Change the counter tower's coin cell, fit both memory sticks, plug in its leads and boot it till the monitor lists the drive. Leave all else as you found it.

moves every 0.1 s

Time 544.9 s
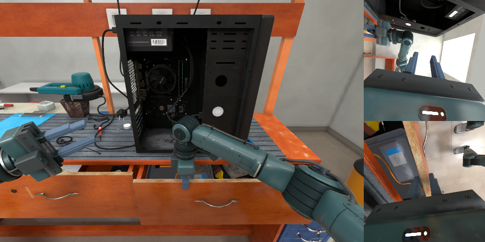C528 R499616350499600501500501400022e560571305 L446551329588479544482402491032e363562239 E500529

hold
R500500500500500500497
hold
R500500500500500500497
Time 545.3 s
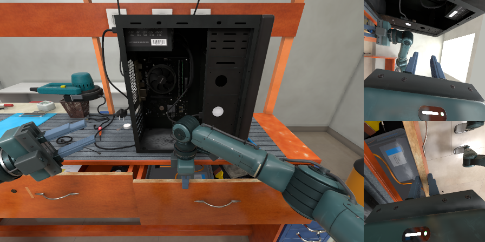C528 R499617350499600501500501400016e560571305 L446551329588479544482402491032e363562239 E500529

hold
R500500501500500500497
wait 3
R500500496
R500500490
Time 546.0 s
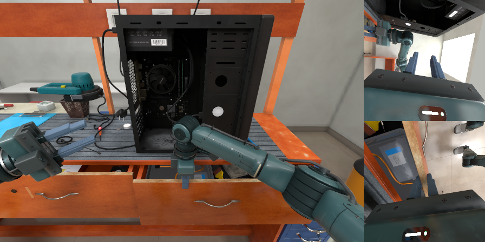C528 R499616349499600501501501400015e560571305 L446551329588479544482402491032e363562238 E500529

R500500479
R500500470
R500500465
R500500466
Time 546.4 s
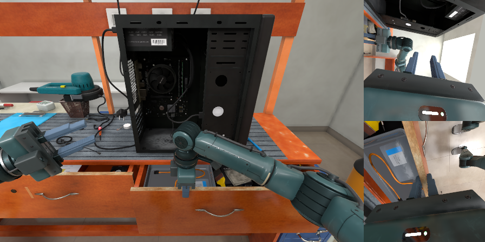C528 R499616339499600501501501400015e565575303 L446551329588479544482402491032e363562238 E500529

R500500468e512505496
R500500469e512499498
R500501468e512496499
R500501467e510499498
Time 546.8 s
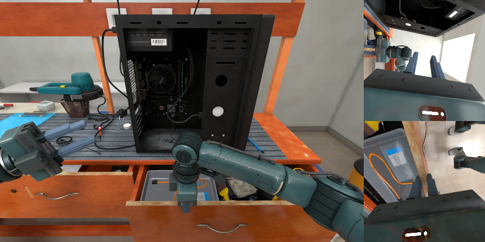C528 R499617327499600501501501400015e570575302 L446551329588479544482402491032e363562238 E500529

R500501466e508501498
R500501467e508495500
R500501474e506495500
R500501482
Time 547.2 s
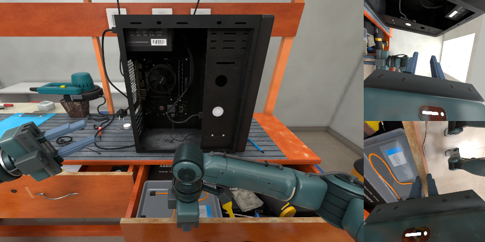C528 R499617315499600501501501400015e573574302 L446551329588479544482402491032e363562238 E500529

R500501491
hold
R500501498
hold
R500500500
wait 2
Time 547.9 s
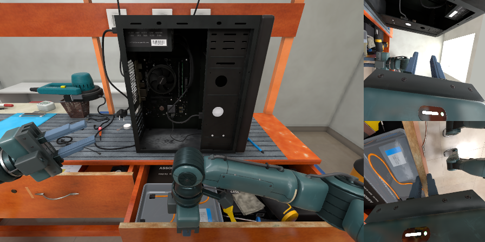C528 R499617313499600500501500400015e573574302 L446551329587479544481402491032e363562239 E500529

hold
R500500500500500500525
hold
hold
hold
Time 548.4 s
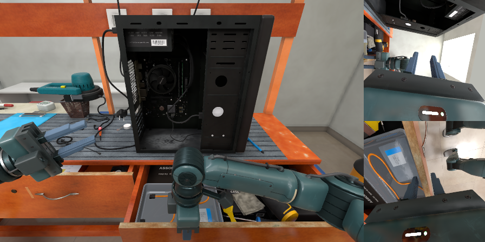C528 R499617313499600500501500400037e573574302 L446551329588479544482402491032e363562239 E500529

hold
hold
R500499500
R500489499
R499477499501500500497e501479507
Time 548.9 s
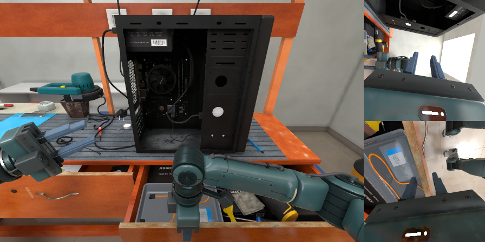C528 R499615313499600500501500400040e573573302 L446551329588479544482402491032e363562238 E500529

R493474505500500501500e497475509
R486477514500500502497e489482508
R476486526500500504500e480490507
R468498535500501505497
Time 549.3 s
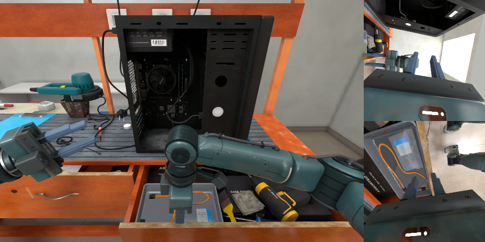C528 R493606319496600501501501400034e568565306 L446551329587479544482402491032e363562239 E500529

R464505539500501506500
R463506540500500506497
R464507539501500506500
R466508537501500505500
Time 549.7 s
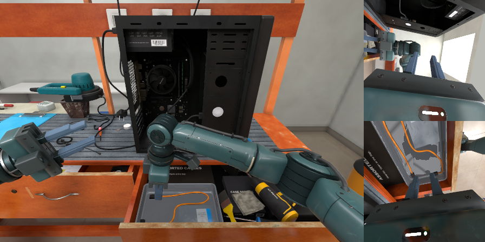C528 R477608336488599500500500400028e553564307 L446551329587479544482402491032e363562238 E500529

R474515531501500504500
R484522523
R491523516
R494520511501500500497
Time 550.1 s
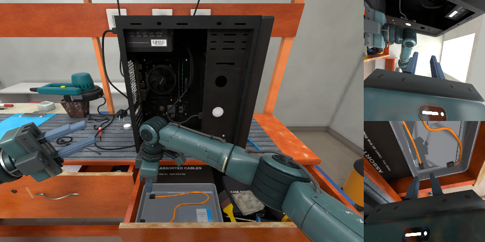C528 R469616346485599500500500400028e541566306 L446551329587479544482402491032e363562238 E500529

R497512506501500500497
hold
hold
hold
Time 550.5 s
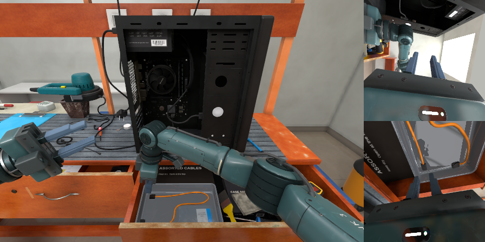C528 R468619348485599501500501400025e539566306 L446551329588479544482402491032e363562239 E500529

hold
R500507499504500500497
R501512498507500500500
R502515498507500500497
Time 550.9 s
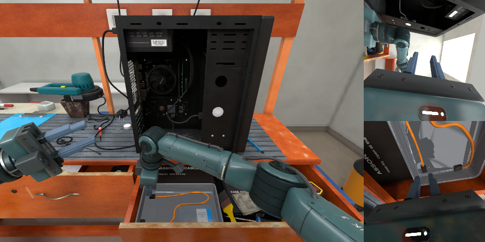C528 R469622348485599508500508400019e542568305 L446551329588479544482402491032e363562239 E500529

R501515499505499500500
R500514500503499500500
R500510501
R500506501
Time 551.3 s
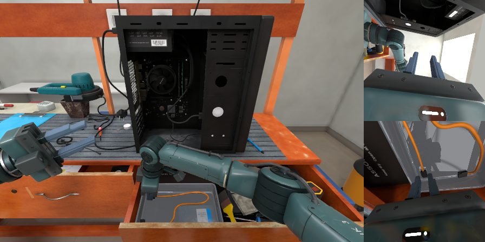C528 R469627348485598512501512401019e543572305 L446551329588479544482402491032e363562239 E500529

hold
hold
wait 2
R500502500
R500503500
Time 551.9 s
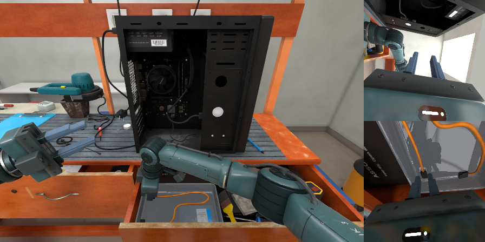C528 R469628348485598512501512401019e543572305 L446551329588479544482402491032e363562239 E500529

R500504500
R500504500
R500504500
R500504500
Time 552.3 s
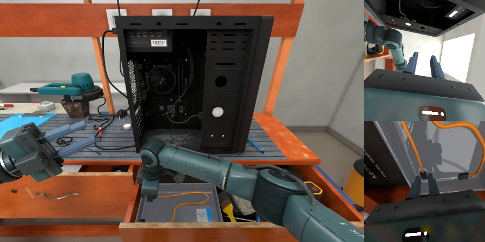C528 R469629348484598512501512401019e543573304 L446551329588479544482402490032e363562239 E500529

R500500500
hold
hold
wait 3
R501500500
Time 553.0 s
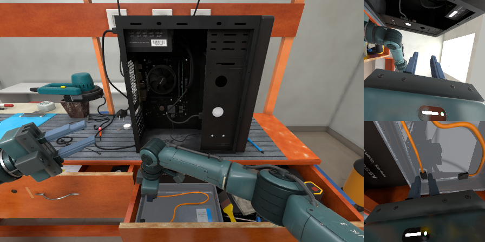C528 R469629348485598512501512401019e543572304 L446551329587479544481402491032e363562239 E500529

R502500501500501500500
hold
hold
R500500500500500500493
hold
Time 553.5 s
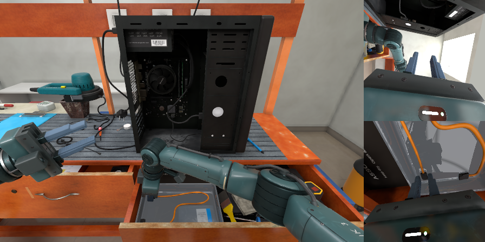C528 R469629348485598512500512401018e543573304 L446551329588479544482402491032e363562239 E500529

R500500500500500500493
R500500500500500500495
hold
R500500500500500500495
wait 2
R500495499
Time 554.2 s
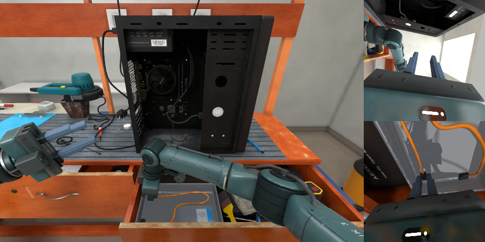C528 R469629348485598512500512401014e543573304 L446551329588479544482402491032e363562239 E500529

R501488499
R501479499
R501472499
R502469498500498500500
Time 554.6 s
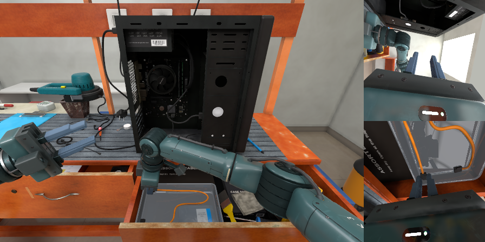C528 R470619347484598512500512401014e545569306 L446551329588479544482402491032e363562239 E500529

R505471496499495500500
R510474494498489500500
R514476491497482500500 L501500500500500500494
R516477490496479500500 L505502502500502499500
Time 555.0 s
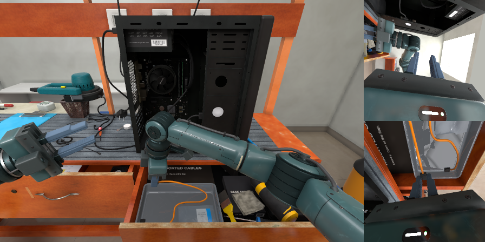C528 R474607344483598506520509403014e550565307 L447551329588479543481402491026e363562239 E500529

R517479489495478500500 L512505505501504497500
R517479490495477500500 L521509509501506496500
R517479490496477501500 L529512512501509495500
R517479491498478502500e516490501 L533513513502511494500
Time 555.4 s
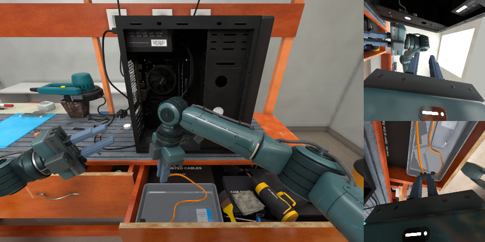C528 R482598339482598494552504415014e556561308 L457555333590472533473404491026e369575248 E500529

R516480493500479505500 L534514513502511493500
R511481496503482509500 L534514513501510493500
R507484499507485514500 L534514513501510494500
R505484502509486517500 L534514514502511494500
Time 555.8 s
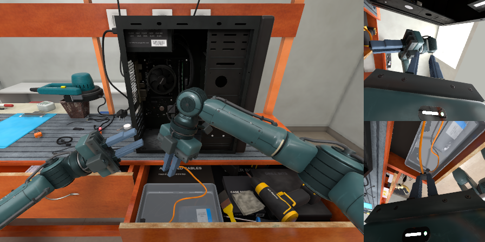C528 R487590338468595495571520432014e566560307 L472561339591462517463407494026e382589264 E500529

R505483503510487519500 L534514514502511493500
R505483502509487519500 L532514513501510493500
R505483502509487519500 L530513512501509494500
R504483502509488518500 L523510509501507496500
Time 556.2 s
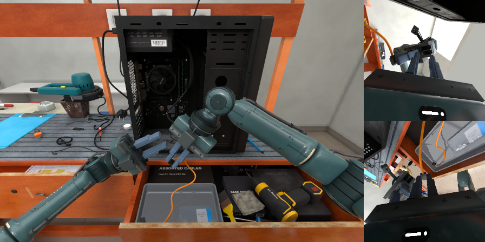C528 R489582339443582498572549452014e577566303 L486567345588453502453412499026e399596277 E500529

R504483501509488518500 L515506506501505497500
R505482501510488519500 L507503503
R505481501510487520500
R505481500510487519500
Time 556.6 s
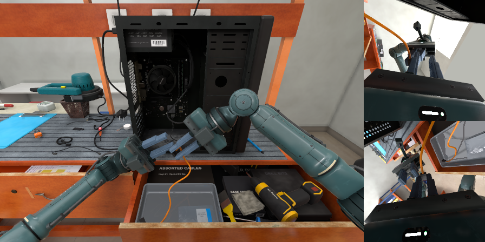C528 R491574339422563496562574474014e584573298 L489568346587451499451413499025e405597280 E500529

R505481500510487518500
R506480500510487518500
R507482500509488518500
R505486500507491514500
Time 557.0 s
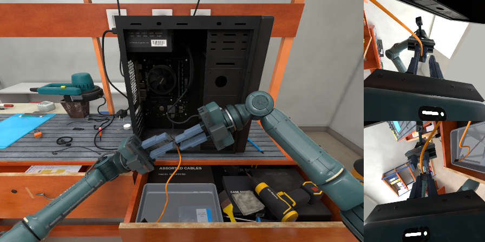C528 R494566339410542489542590495014e585579295 L488568346587451499451413499026e404597280 E500529

R503492500505494509500
R501496499
hold
R500500500500500500500
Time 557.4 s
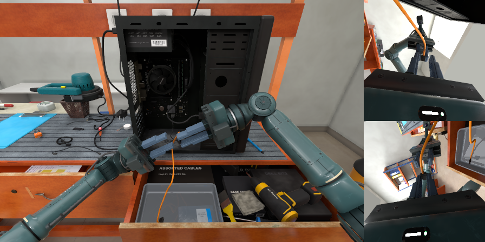C528 R494565339408537486537593500014e585581294 L488568346587451499451413499026e404597280 E500529

hold
hold
hold
hold
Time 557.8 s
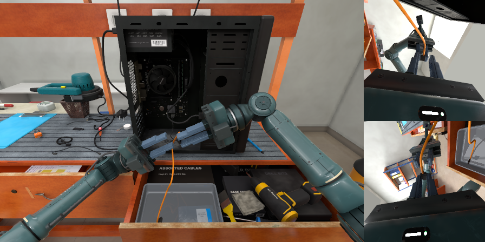C528 R494565339408537486537593500014e585581294 L488568346587451499451413499026e404597280 E500529

hold
hold
hold
hold
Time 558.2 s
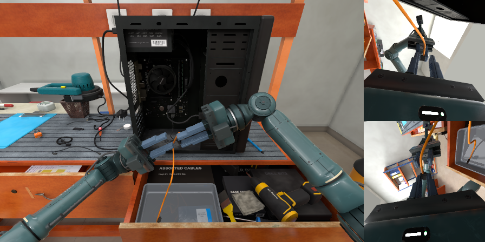C528 R494565339408537486537593500014e585581294 L488568346587451499451413499026e404597280 E500529

hold
L507496500501500500490
L513492501502499500500
L515492501502499500500
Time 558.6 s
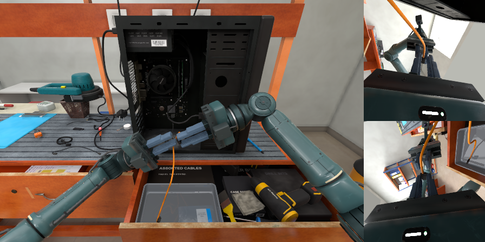C528 R494565339408537486537593500014e585581294 L492566346587451499451413497016e406597281 E500529

L513493500502499500500
L510494500
L508495500
L504498500
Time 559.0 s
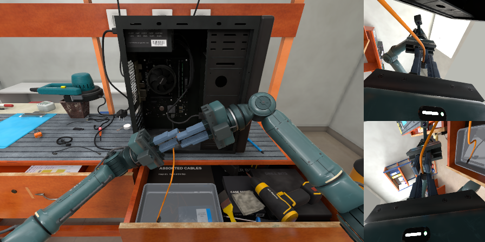C528 R494565339408537486537593500014e585581294 L496564346587451499451413496016e408597283 E500529

hold
L500500500
hold
L500500500500500500484
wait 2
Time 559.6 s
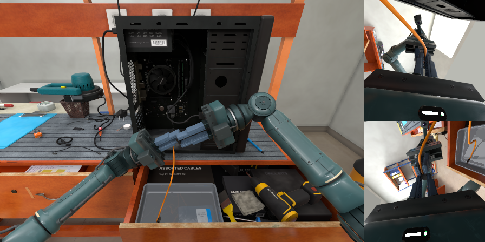C528 R494565339408537486537593500014e585581294 L496564346587451499451413496004e409597283 E500529

hold
hold
hold
hold
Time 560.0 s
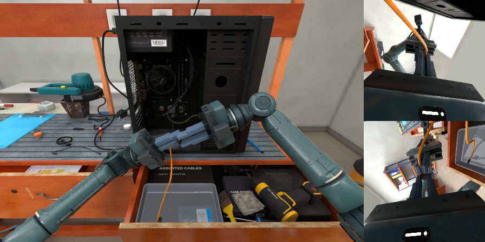C528 R494565339408537486537593500014e585581294 L496564346587451499451413496003e409597283 E500529

hold
hold
hold
hold
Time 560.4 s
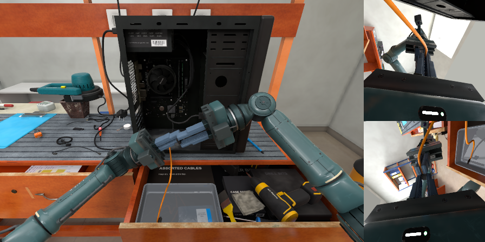C528 R494565339408537486537593500014e585581294 L496564346587451499451413496003e408597283 E500529

hold
hold
hold
R500500500500500500510
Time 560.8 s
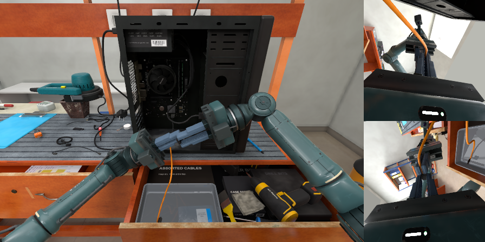C528 R494565339408537486537593500014e585581294 L496564346587451499451413496003e408597283 E500529

R500500500500500500508
hold
hold
hold
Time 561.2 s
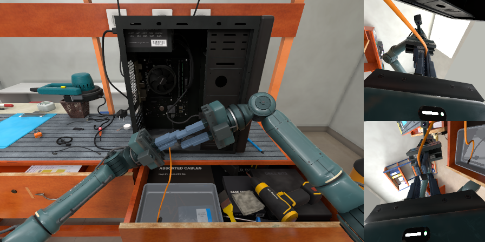C528 R494565339408537486537593500022e585581294 L496564346587451499451413496003e408597283 E500529

hold
hold
hold
R504498500e505496500
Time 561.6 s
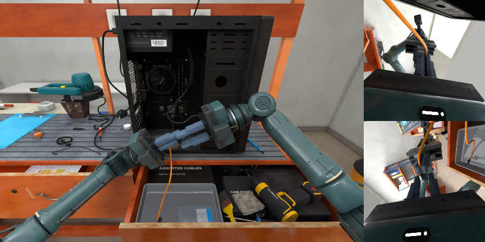C528 R494565339408537486537593500022e585581294 L496564346587451499451413496003e408597283 E500529

R510496501
R518493503
R525491503
R534490503
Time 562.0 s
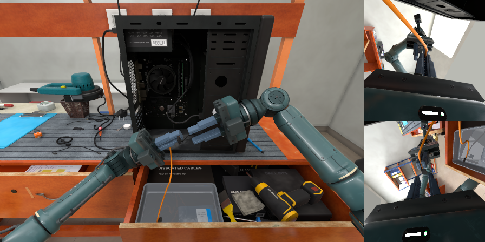C528 R504561340408537486537593500022e589579293 L496564346587451499451413496003e408597283 E500529

R539491502500500500508 L501500501499499500500
R538494504500503501500 L505500505499495501500
R532498507501508504500 L510500510498490503500
R522502512503514506500e521510477 L517499516496483505500
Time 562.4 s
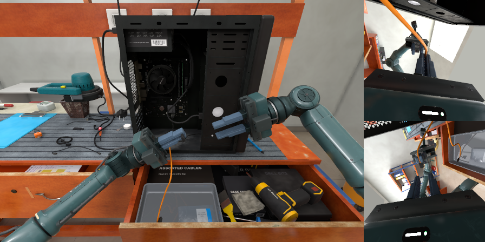C528 R519559343406533495533594498022e597579288 L499563349588454510454411493003e409598282 E500529

R515506516504520508500e520514474 L521499522494478507500
R511507519505522510500 L519499522494476507500
R511507521505523510500 L516499520494476507500
R512507521505525510500 L513500518494475507500
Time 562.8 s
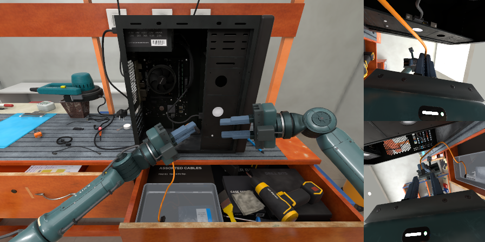C528 R524562351406519529518598496030e604586276 L507563358583466544468406487003e410599282 E500529

R513508522505526511500 L510499518494474507500
R514507521505524511500 L507499516494473507500
R513506519505522510500 L503499515494472507500
R510504513504517507500e503506486 L499499512494472507500e521499510
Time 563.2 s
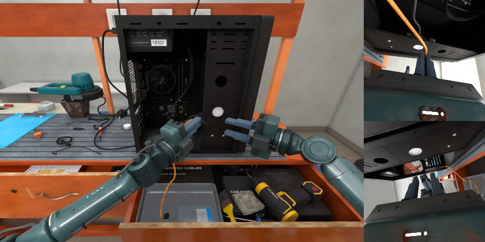C528 R530565360420502561502600499030e605593266 L510562365561478577483402486003e414597286 E500529

R506503508502511505500e503502491 L497499509493473506500
R503501504501506503500 L495499505493474505500
L493499502493474504500
L490499499493474504500
